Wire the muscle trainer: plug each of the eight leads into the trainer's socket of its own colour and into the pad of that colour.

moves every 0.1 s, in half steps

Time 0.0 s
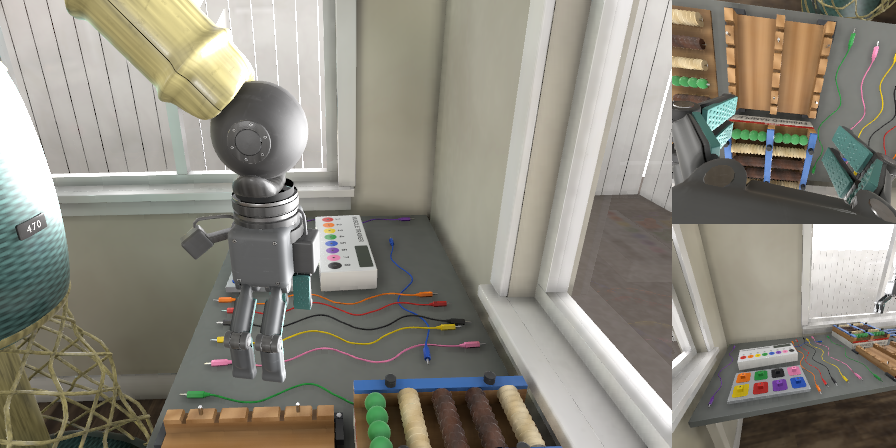C524 R484582351500600500516500599112e396442359

hold
B500500504
B500500514
R501500502 B500500529
R502500506 B500500543
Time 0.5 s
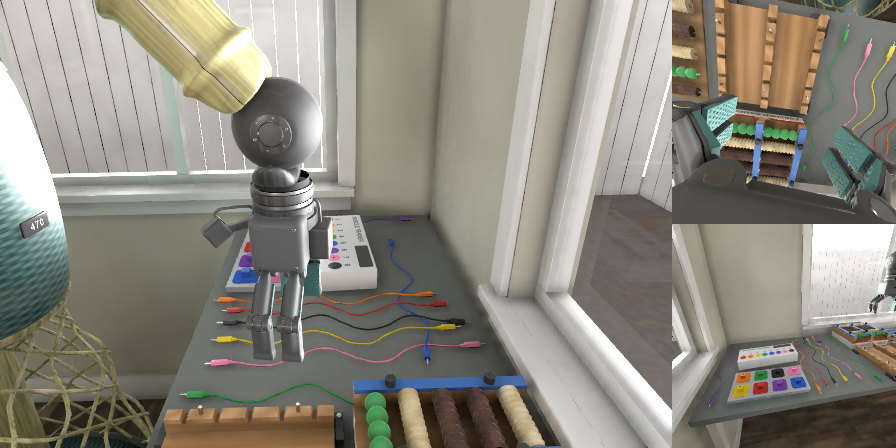C524 R489582361500600500510500599112e400442362

B500500554
R501500504 B500500562
B500500569
R501498502 B500500573
B500500574
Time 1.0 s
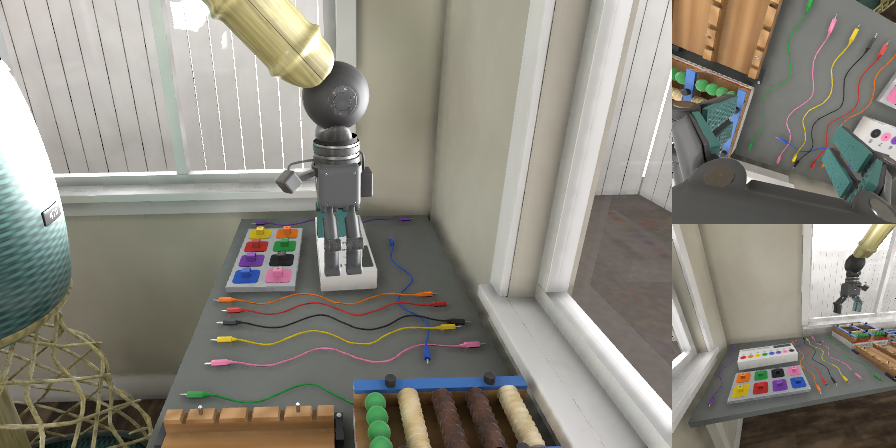C524 R502582406500600500485500599112e415442383

B500500571
B500500565
B500500557
R499500498 B500500546
B500500533
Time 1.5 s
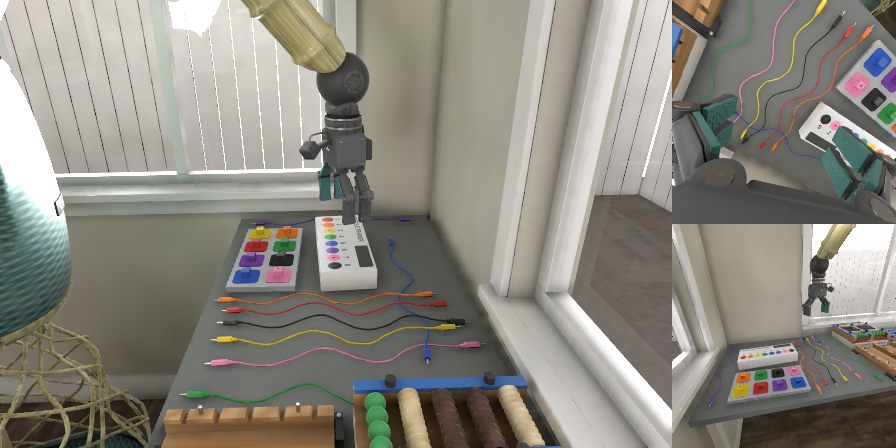C524 R504582446500600500464500593112e424442407

R499500496 B500500519
hold
R499500496
hold
hold
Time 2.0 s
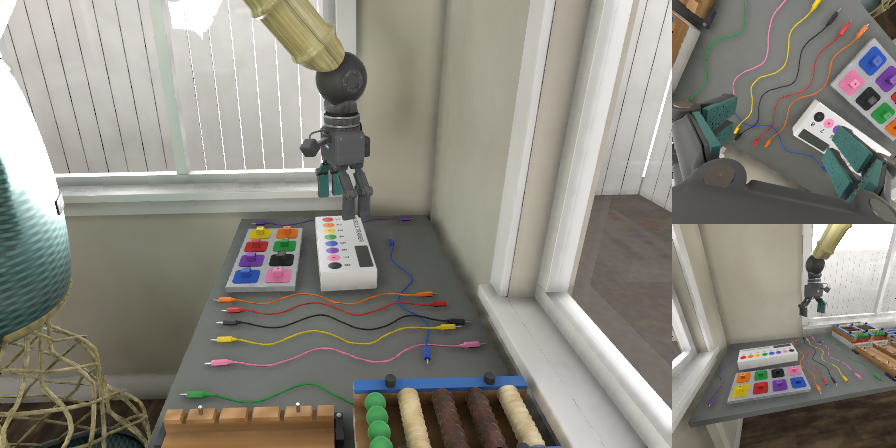C524 R503582449500600500462500593112e425442410

hold
R490500517500500500460
R477500537500502500460
R461498569500510500460
R445498596500520500460
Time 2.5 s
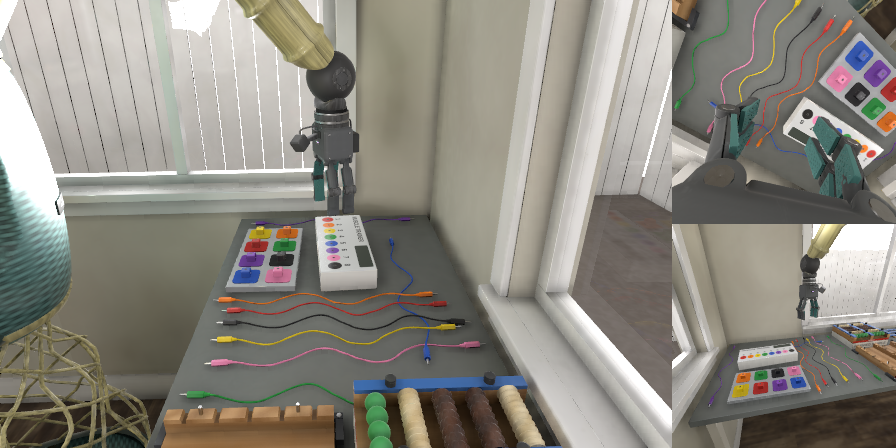C524 R497582460500600500467500594066e422441415

R437498611500526500463
R434498615500528500500
R434498615501530502500
R436500617501530504500e463510568
R436498617501530512500e497514536
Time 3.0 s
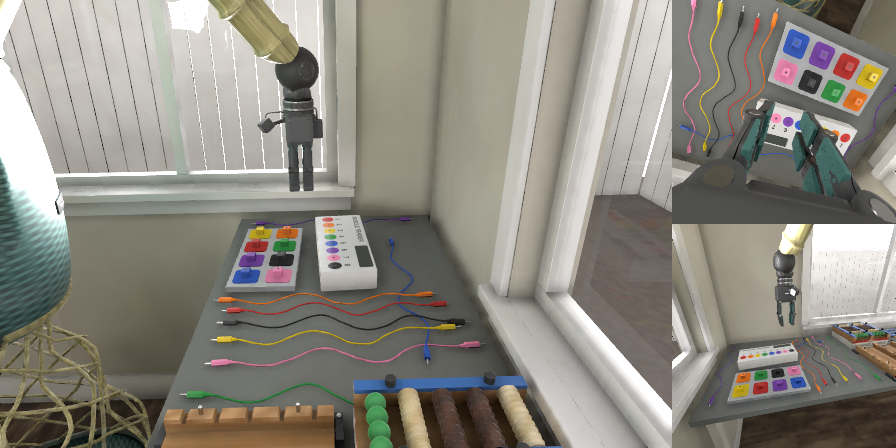C524 R479582491498600499494500600036e408442439

R440496616501530520500e526520518
R443494617502528529500e540530518
R443496617504524536500e548538524
R444502615507522542500
R447508610510520545500
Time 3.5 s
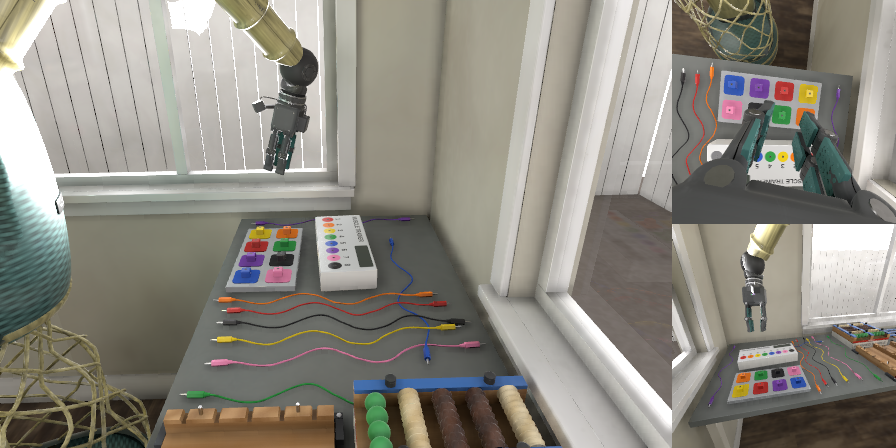C524 R463582523468595505518501598036e418451447

R452518604513518548500
R455528601514514550500
R458540598514508552500
R459550594516504552500
R462562587516502550500
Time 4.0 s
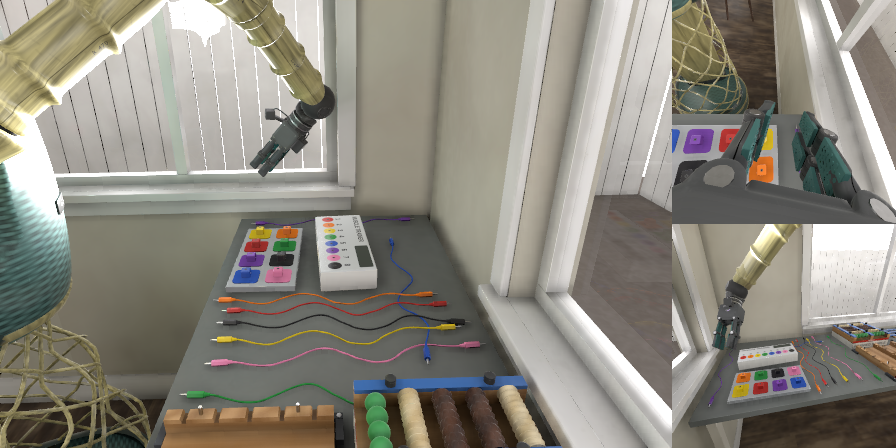C524 R450592550431570518526501597036e442475453

R466572580515500546500
R468586573514500542500
R472600566512502536500
R478600548509502525500
R485590529505502511500
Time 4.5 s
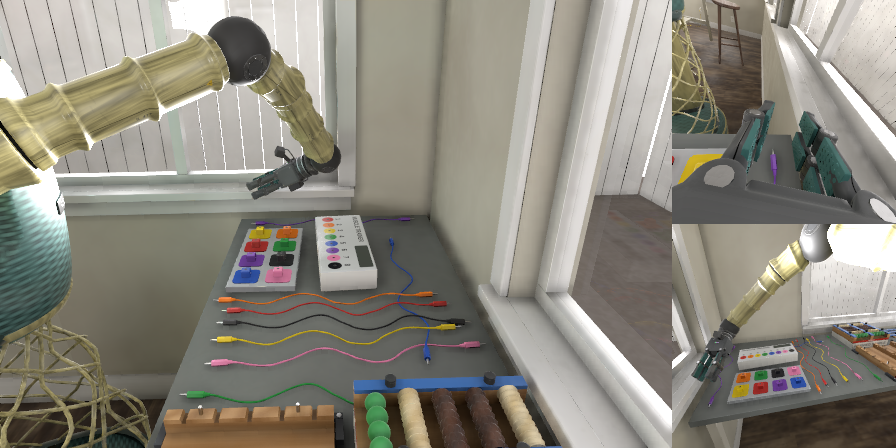C524 R442615566413543522525501597036e458514464

R494564514503502503500
R499542504
R500520500
R498506501
hold
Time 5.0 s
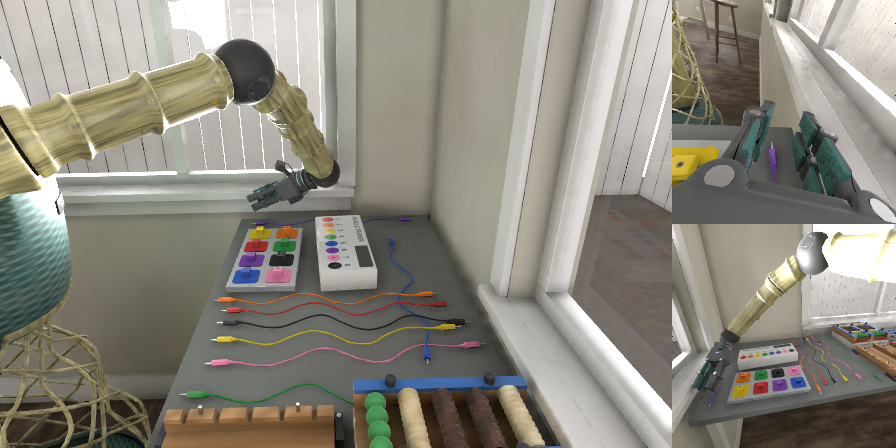C524 R441623568412542523526500597036e459523467

R500500500
R504500499
hold
hold
hold
R501544502500500500491
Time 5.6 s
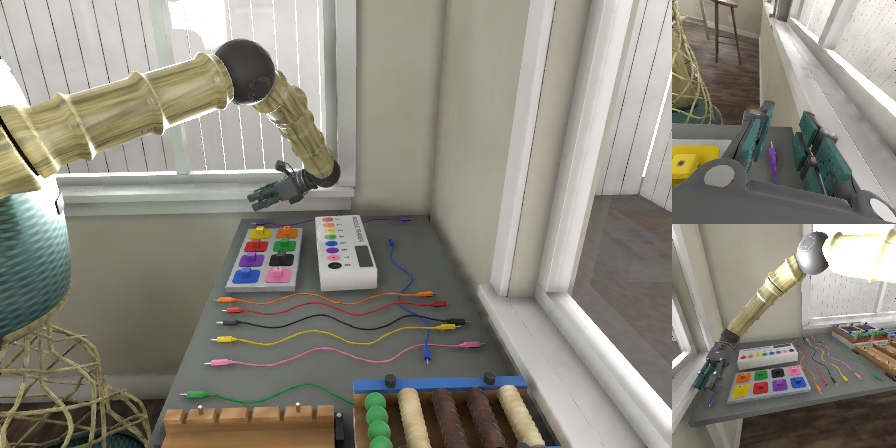C524 R442623568413542523526500597036e459523466

R501582502500500500487
R501574502
R502538501
R498514499
R498506499
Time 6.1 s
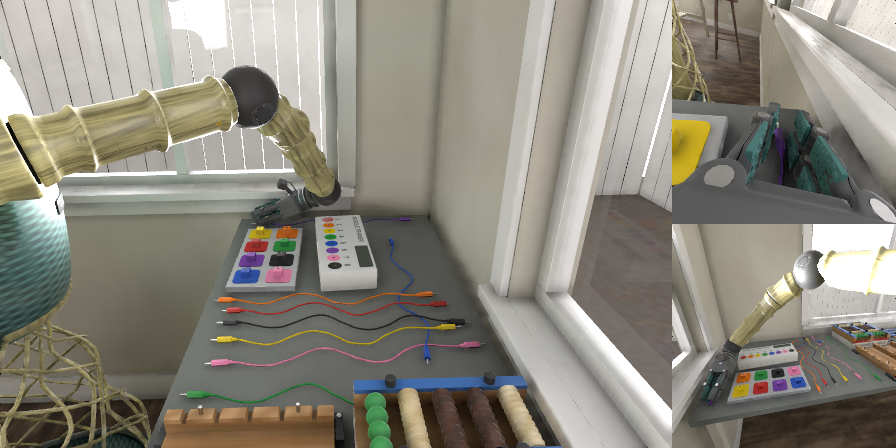C524 R442637568412542523526500597023e460535469

R500504500
hold
R500502500500500500490
R500502500500500500490
R500502500500500500482
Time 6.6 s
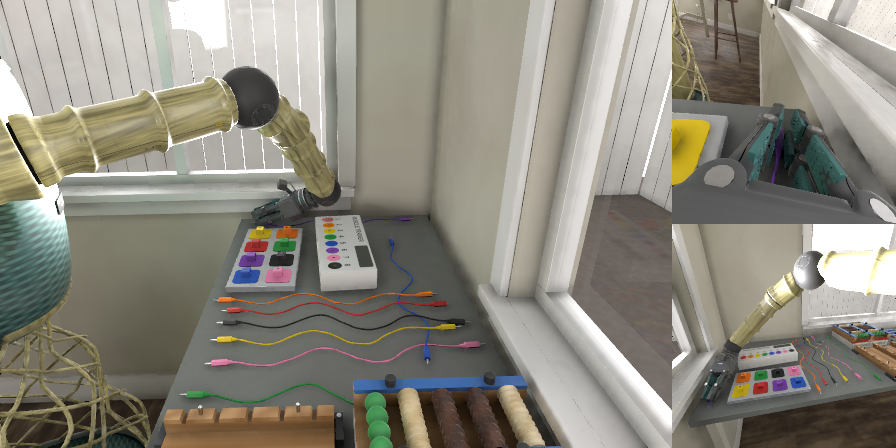C524 R442637568412542523526500597012e460535469

R500502500
hold
hold
R500502500499500498505
hold
hold
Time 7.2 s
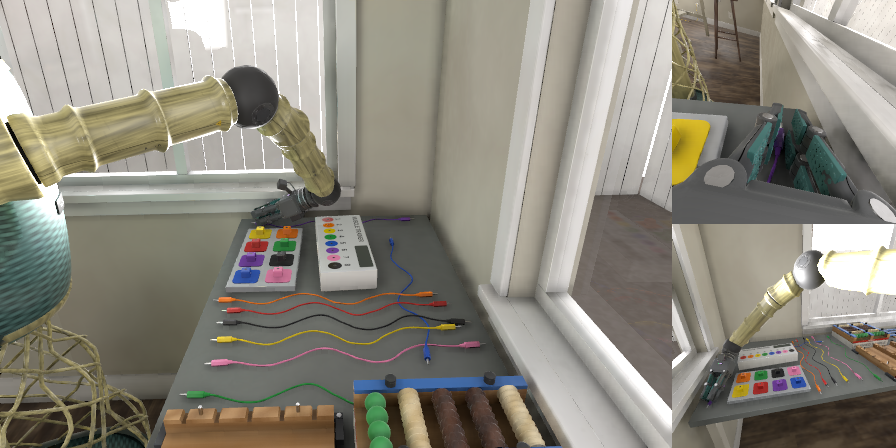C524 R442637568413542523526500597016e460534469

hold
R502502499
R510502497
R517502495
R515502494
hold
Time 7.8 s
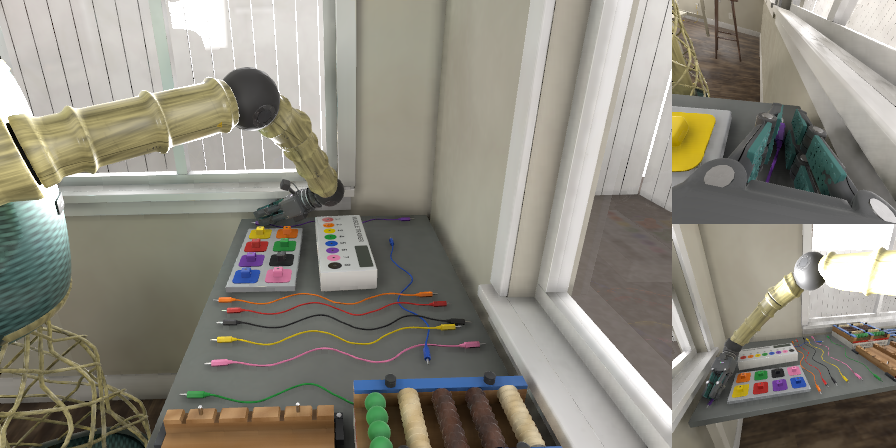C524 R444637567412542523526500597016e460535468

hold
R500502500500500500484
hold
hold
hold
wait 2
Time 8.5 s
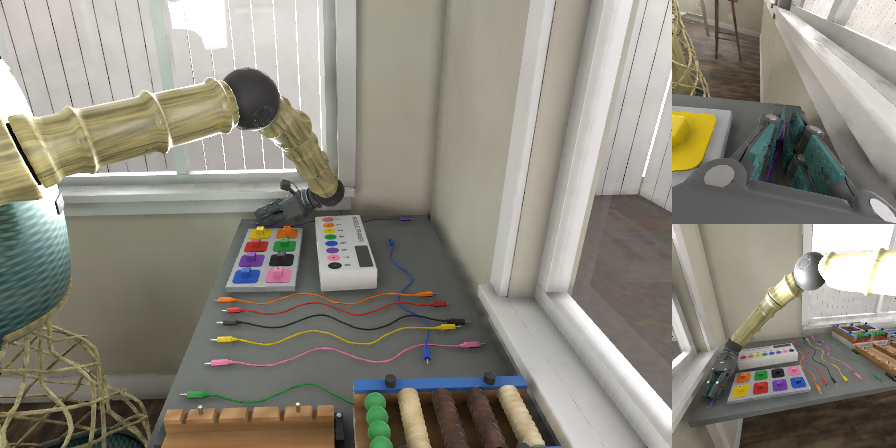C524 R445637567412542523526500597011e460535468

Re508508492
Re520518476
R500504500e533534460
R498504501e535542455
Re532546458
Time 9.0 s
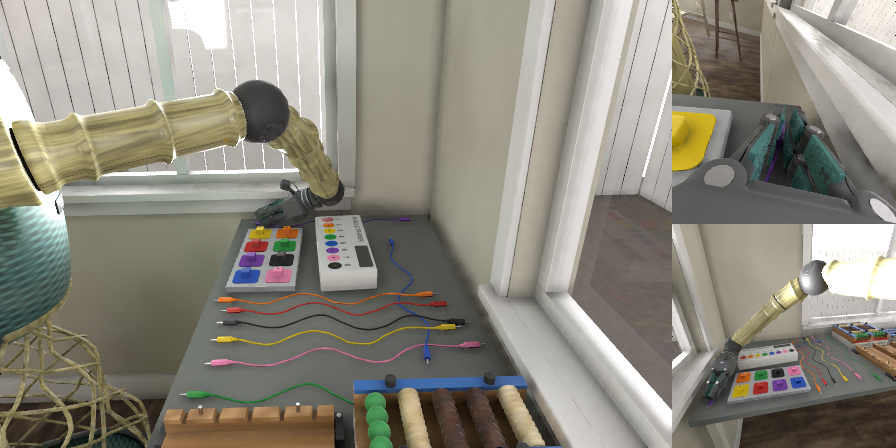C524 R445637567413542523526500597011e466541461

Re530548457
R500504500
hold
hold
hold
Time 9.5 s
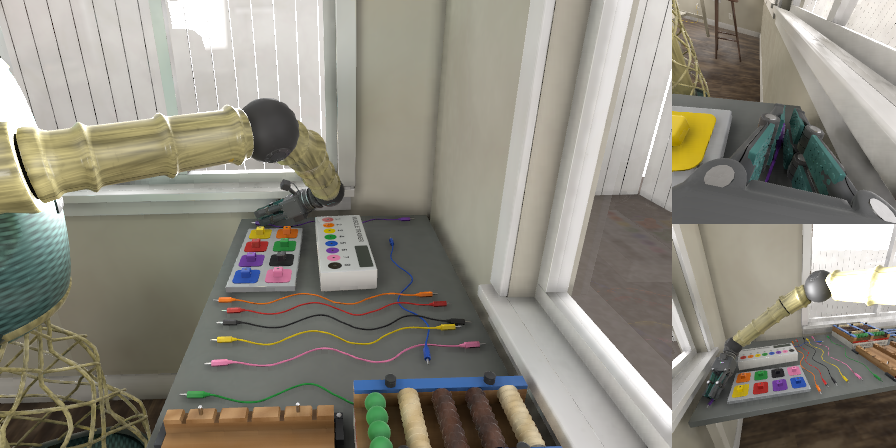C524 R445637567412542523526500597011e470547456

hold
R498486501
R498464501
R500424500498500494500e539526429
R499398496494500487500e553548398
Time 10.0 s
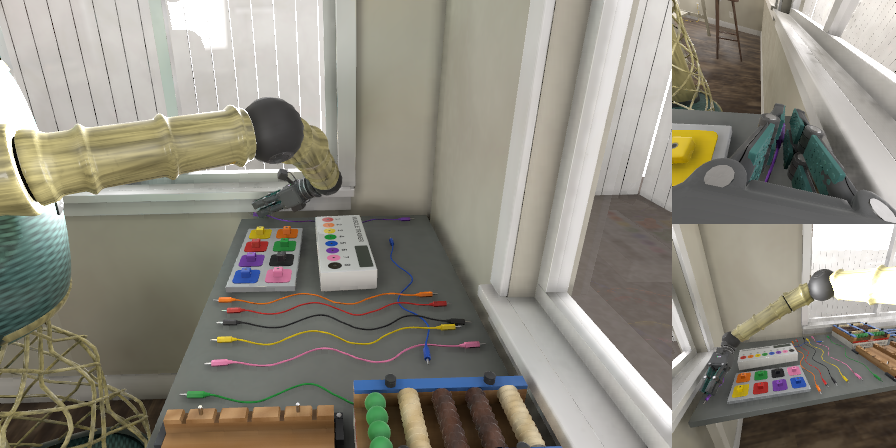C524 R443628568414545522525500597011e473547451

R509386487492500469500e538480417
R511396480488500449500e513400457
R502432477484500440500e499388473
R509458471483500438500e484376488
R519482462483498438500e465358508
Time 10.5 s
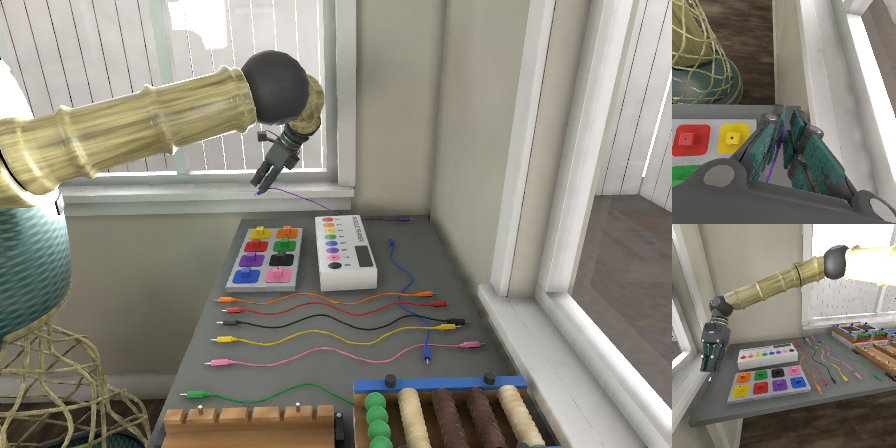C524 R447607561446583515526499597011e476527437

R520494459482498434500e446348521
R519504457482498434500
R525508454483498436500e427374535
R532510450484496440500e427394535
R533510447485494444500e422404540
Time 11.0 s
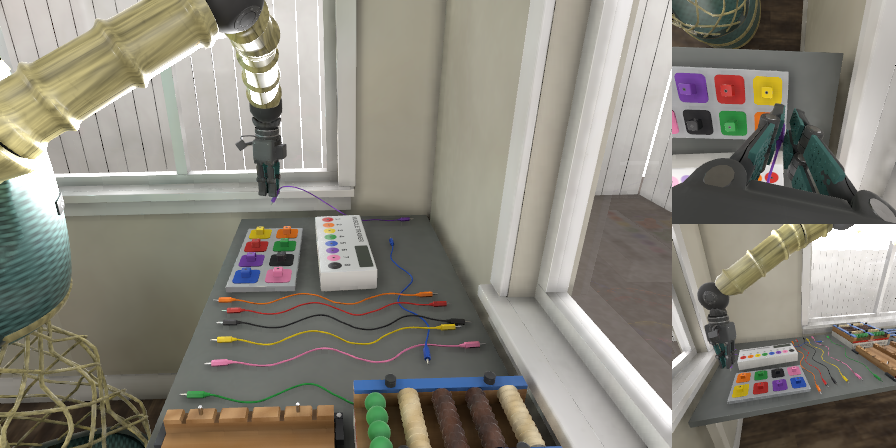C524 R454609548500600501523499597011e460491444

R536510442487490445500e416410542
R539510438488488449500e414420540
R550512426490486455500e426432524
R560510415494482462500e444444507
R567510405496478476500e478456473
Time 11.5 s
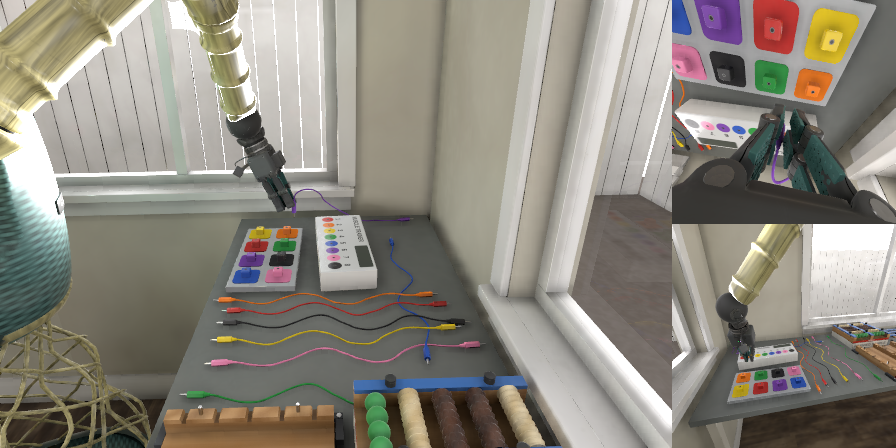C524 R467612529541591497508499600011e440471450

R572508398497478490500e502466448
R575510397499480498500e516474436
R574512399500482500500e525484431
R567514411498488501500e528494436
R554516425e528502451
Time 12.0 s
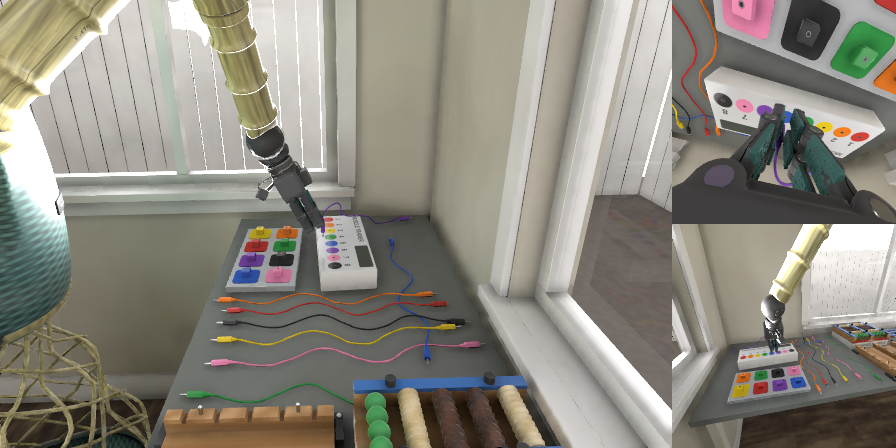C524 R487615503542591503493500600011e445465434

R540518448e521506469
R523516469
R507510488
R501502498
hold
hold
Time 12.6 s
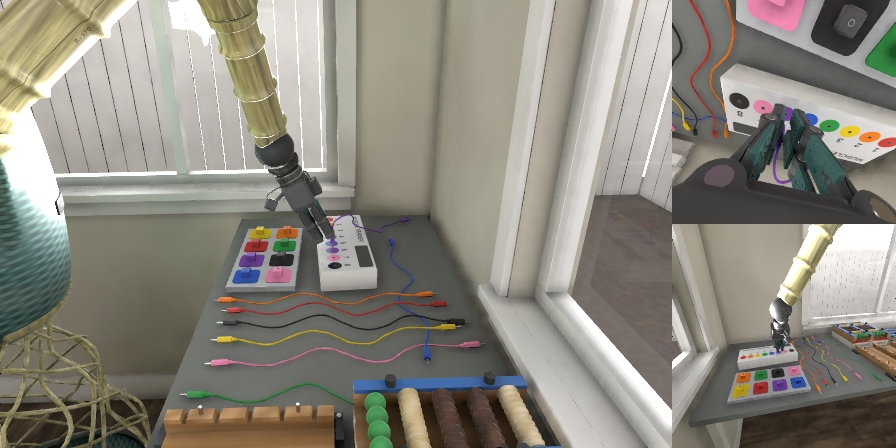C524 R491618497542590503493500600011e448466430

hold
hold
hold
R499498504
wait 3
R500504500502500501500
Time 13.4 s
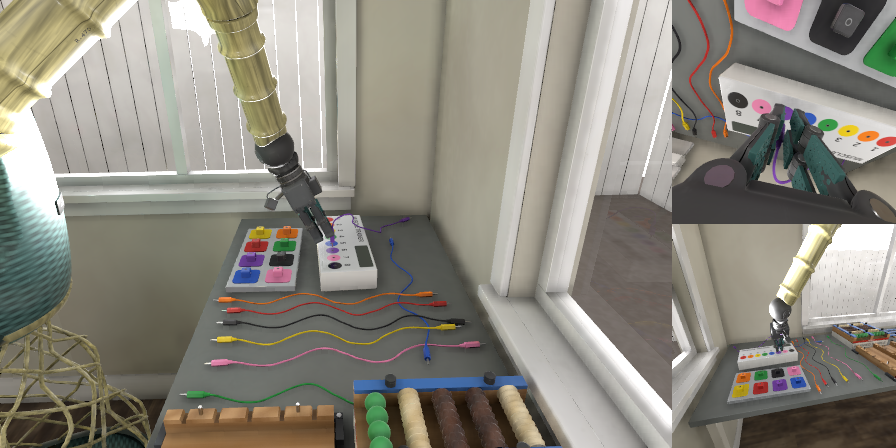C524 R491618497542590503493500600011e448466430

R499510504504500501500
R499512504
R499510502502498499500
R498510501
R499510498
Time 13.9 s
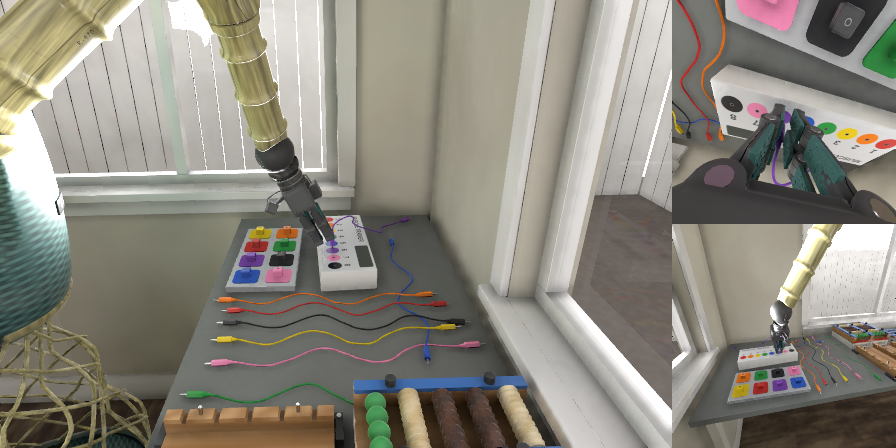C524 R491621498542590505492498600011e449468431

R500508500
hold
hold
hold
R498508501501500502500
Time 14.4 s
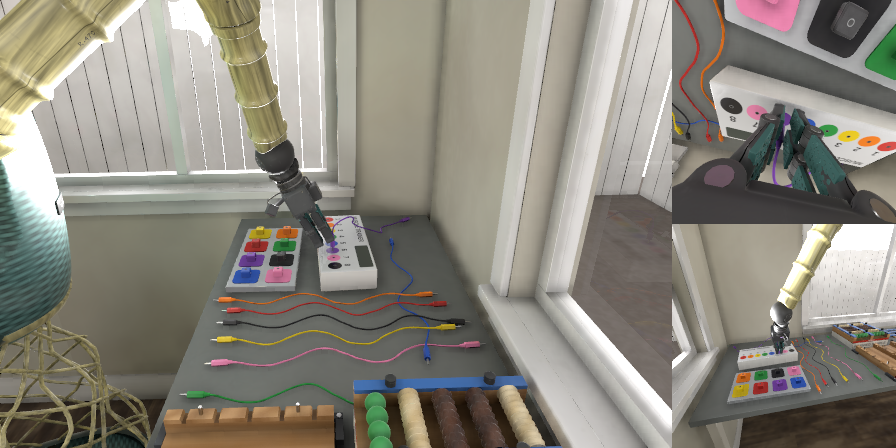C524 R491622498542590505493498600011e449468431

R500514500499500504500
R498518501499500504500
R498518501
R500522500501500504500
R500526500500500506500
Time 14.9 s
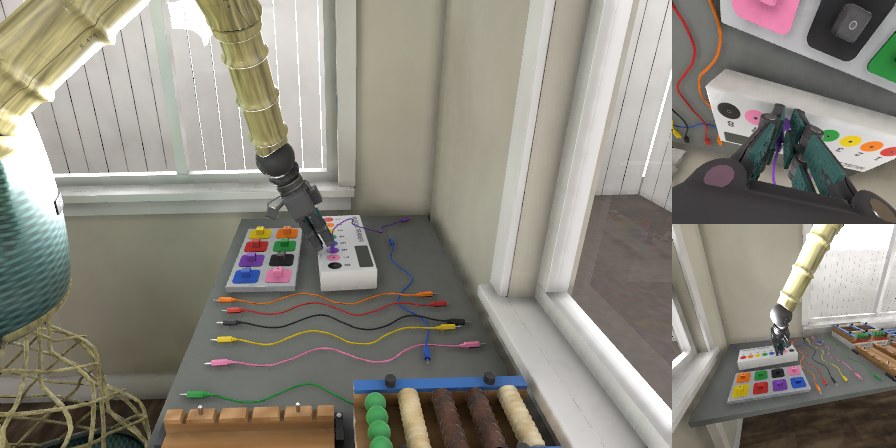C524 R491624497542591505493498600011e450470433

R500522500
hold
R499516502
Re516514491
R499506502501498502500
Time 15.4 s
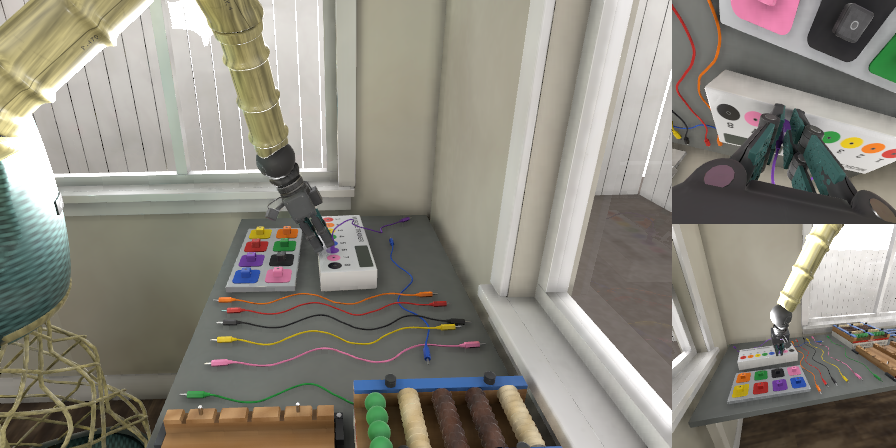C524 R491624497542591504493498600011e450470433

R501498502502498499500
R501496502
hold
hold
R500500500500500500500
